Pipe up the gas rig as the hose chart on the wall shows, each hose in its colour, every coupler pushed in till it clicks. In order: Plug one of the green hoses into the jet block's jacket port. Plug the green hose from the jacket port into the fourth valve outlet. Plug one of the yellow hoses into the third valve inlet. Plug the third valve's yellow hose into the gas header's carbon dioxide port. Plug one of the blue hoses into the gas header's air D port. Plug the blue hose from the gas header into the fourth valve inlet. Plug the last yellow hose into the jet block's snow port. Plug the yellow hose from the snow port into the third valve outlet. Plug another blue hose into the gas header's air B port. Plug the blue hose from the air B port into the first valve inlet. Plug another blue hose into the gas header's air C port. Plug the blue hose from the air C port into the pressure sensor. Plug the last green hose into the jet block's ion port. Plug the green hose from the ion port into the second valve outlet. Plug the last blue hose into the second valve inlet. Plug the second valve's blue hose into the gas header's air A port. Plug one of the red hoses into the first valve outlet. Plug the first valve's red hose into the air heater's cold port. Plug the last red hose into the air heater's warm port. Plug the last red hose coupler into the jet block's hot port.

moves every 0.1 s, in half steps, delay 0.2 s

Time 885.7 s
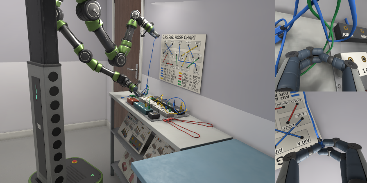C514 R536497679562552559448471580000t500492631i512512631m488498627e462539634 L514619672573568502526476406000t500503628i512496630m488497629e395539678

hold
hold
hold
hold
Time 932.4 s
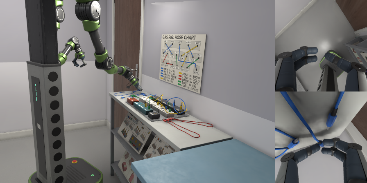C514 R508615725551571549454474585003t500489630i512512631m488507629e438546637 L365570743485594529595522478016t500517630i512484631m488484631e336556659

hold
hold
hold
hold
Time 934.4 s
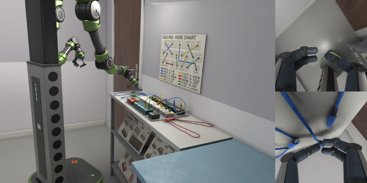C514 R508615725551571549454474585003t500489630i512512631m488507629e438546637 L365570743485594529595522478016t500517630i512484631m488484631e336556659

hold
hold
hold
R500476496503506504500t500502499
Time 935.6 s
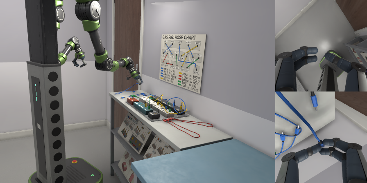C514 R509597720553573544486456589000t500492628i512512631m488502627e439548634 L365570743485594529595522478016t500517630i512484631m488484631e336556659

R508430454530552529500t500514490i500481487m500493496
R509428446536550525500m500494496
R509428437542548519500t500515490i500480486m500493496
R510426429546546515500i500479486
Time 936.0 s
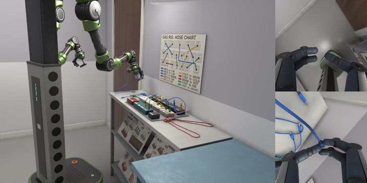C514 R511585713553574541524441577000t500493628i512513631m488500626e441548631 L365570743485594529595522478016t500517630i512484631m488484631e336556659

R509424421548544511500
R510424415546542510500
R510426411545538509500
R509430408543536508500
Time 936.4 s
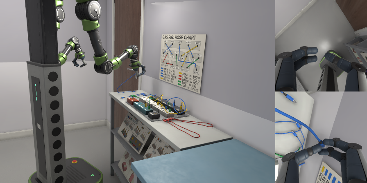C514 R513572701559567545545426550000t500493628i512513631m488499627e439552620 L365570743485594529595522478016t500517630i512484631m488484631e336556659

R511432404540534509500
R512436403537534510500
R513442399537536512500
R517454396538538517500
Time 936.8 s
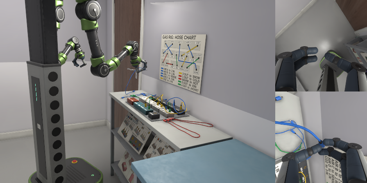C514 R515561686565560547557421522000t500493628i512513631m488499627e435555610 L365570743485594529595522478016t500517630i512484631m488484631e336556659

R521466396537542524500t500512494i500481487m500496497
R527482399538542531500t500509496i500483488m500498498
R529498403536542534500t500505499i500485490m500501500
R533516409534542540500
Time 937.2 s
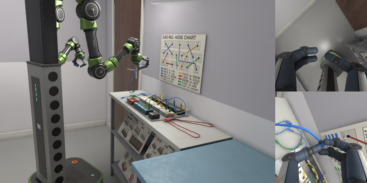C514 R518555669568558545568427491000t500493628i512513632m488499627e431556603 L365570743485594529595522478016t500517630i512484631m488484631e336556659

R536530415532540543500
R540546422530536547500
R543558425529534549500
R544570428529530549500
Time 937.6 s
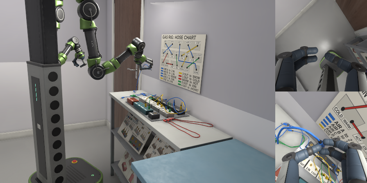C514 R524559655563566541577449462000t500492629i512512632m488501628e432556601 L365570743485594529595522478016t500517630i512484631m488484631e336556659

R546578431529526549500
R544584435530522547500
R544588440532520543500
R542594445533520537500
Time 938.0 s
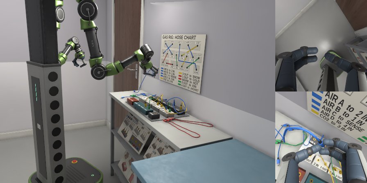C514 R530570645552574543580476446000t500492629i512512632m488501628e436556599 L365570743485594529595522478016t500517630i512484631m488484631e336556659

R539598450534520531500
R535602457533522524500m500498499
R530602468529522517500t500508496i500484488m500497498
R522590480523518512500t500510494i500482487m500496497
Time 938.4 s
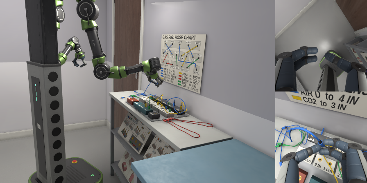C514 R537585637541575552576504435000t500492629i512512632m488501628e442555597 L365570743485594529595523478016t500517630i512484631m488484631e336556659

R513570488516514508500t500512493i500481486m500495496
R505544496t500513492i500480485m500493496
Rt500515490i500478483m500492494
Rt500515488i500483491m500495496
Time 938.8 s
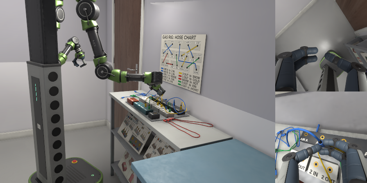C514 R541600633541570558569518430000t500493629i512512632m488500627e445554595 L365570743485594529595523478016t500517630i512484631m488484631e336556659

Rt500512491i500486493m500498498
Rt500508495i500488495m500501500
hold
hold
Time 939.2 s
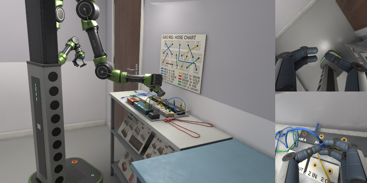C514 R541602633541570558568519429000t500493628i512513632m488500627e445554595 L365570743485594529595523478016t500517630i512484631m488484631e336556659

hold
hold
R497498501
hold
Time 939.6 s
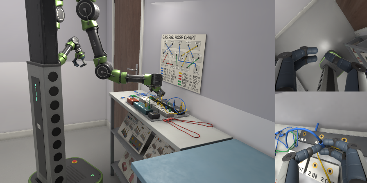C514 R541602633541570558568519429000t500493628i512513633m488501627e445554595 L365570743484594529595523478016t500517630i512484631m488484631e336556659

hold
hold
hold
hold
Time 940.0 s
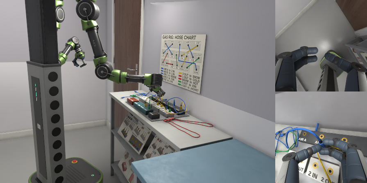C514 R541602633541570558568519429000t500493628i512513633m488501627e445554595 L365570743485594529595523478016t500517630i512484631m488484631e336556659

hold
hold
hold
hold
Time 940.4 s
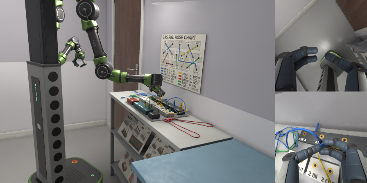C514 R541602634541570558568519429000t500493628i512513633m488501627e445554595 L365570743485594529595523478016t500517630i512484631m488484631e336556659

hold
hold
R496498507503514499500
R494498512504530497500t500506496i500490495
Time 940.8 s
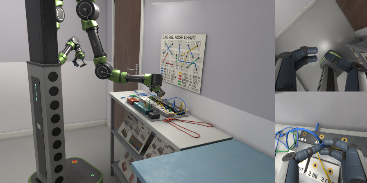C514 R541602634541570558568519429000t500493628i512513633m488501627e445554595 L365570743485594529595523478016t500517630i512484631m488484631e336556659

R491500518505542496500t500506497m500501501
R493498519503546495500
R493498519504546493500t500505497i500491495
R493498519504546493500i500491496
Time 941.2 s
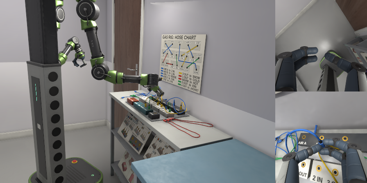C514 R541602635551569552556519419000t500493629i512513633m488501628e439556596 L365570743484594530595523478016t500517630i512484631m488484631e336556659

R493500519504546493500i500491495
R494500520503546495500t500504498i500492496m500501501
R494500520503546495500
R494498517505544496500t500505497i500491495
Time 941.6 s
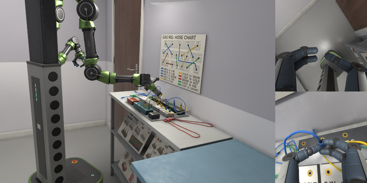C514 R541602638564567538534519408000t500493629i512513633m488502628e427557597 L365570743484594529595523478016t500517630i512484631m488484631e336556659

R495498511503532495500t500506496i500490495m500499500
R495498506t500505497i500491495m500499500
Rt500504498i500492496m500501501
R498498499501502498500
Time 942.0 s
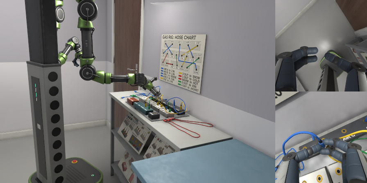C514 R540602641573565523513520403000t500493629i512513633m488502628e418557596 L365570743485594529595523478016t500517630i512484631m488484631e336556659

hold
Rm500501500
hold
hold
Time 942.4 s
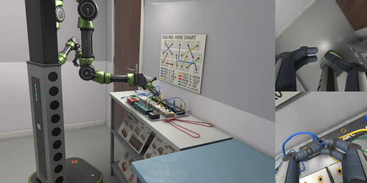C514 R540602641574564522511520403000t500493629i512513633m488503629e417557596 L365570743485594529595523478016t500517630i512484631m488484631e336556659

hold
hold
R510504503
R522508505501500498500
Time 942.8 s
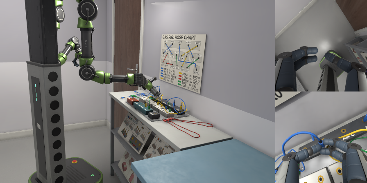C514 R540602641574564522511520403000t500493629i512513633m488503629e417557596 L365570743485594529595523478016t500517630i512484631m488484631e336556659

R532514507500500496500
R532518507500500496500
R526520506498502495500
R518520505498502495500
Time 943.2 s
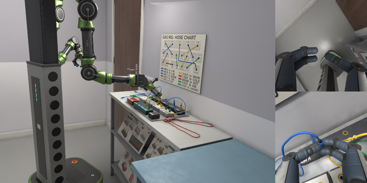C514 R544604642575563522512520403000t500493629i512513633m488503629e420557596 L365570743485594529595523478016t500517630i512484631m488484631e336556659

R509516505
R504512502
R502510501
R502508501
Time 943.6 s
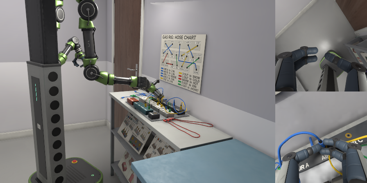C514 R547607643576561521511519402000t500493629i512513633m488503629e424557597 L365570743485594529595523478016t500517630i512484631m488484631e336556659

R500508500499500502500
R496508498496500507500
R495508497495500511500t500504497
R493506496491500513500
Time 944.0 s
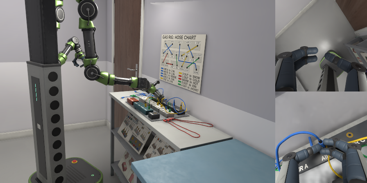C514 R548608643576561521511519402000t500493629i512513633m488503629e425557597 L365570743485594529595523478016t500517630i512484631m488484631e336556659

R495506497t500505497i500491496m500499500
Rt500506496i500490495m500498499
Rt500507496
Rt500508495i500489494m500497499
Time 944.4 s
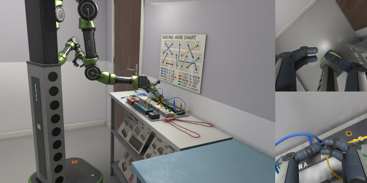C514 R547609643573566518510516402000t500492629i512513633m488503629e426557598 L365570743485594529595522478016t500517630i512484631m488484631e336556659

Rt500509494i500488493m500497498
hold
Rm500498499
hold
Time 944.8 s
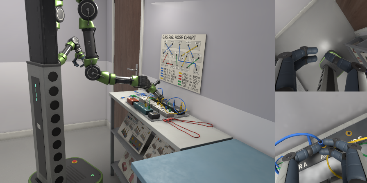C514 R547609643572567518510515402000t500493629i512513633m488501628e426557598 L365570743485594529595523478016t500517630i512484631m488484631e336556659

hold
hold
hold
hold
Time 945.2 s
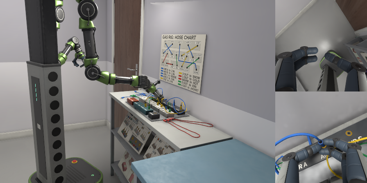C514 R547609643572567518510515402000t500493629i512513633m488501628e426557598 L365570743485594529595523478016t500517630i512484631m488484631e336556659

hold
hold
hold
hold
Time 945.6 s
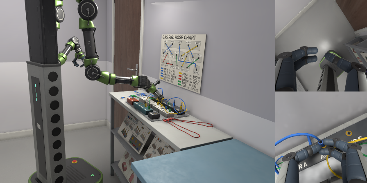C514 R547609643572567518510515402000t500493629i512513633m488501628e426557598 L365570743485594529595523478016t500517630i512484631m488484631e336556659

hold
hold
hold
hold
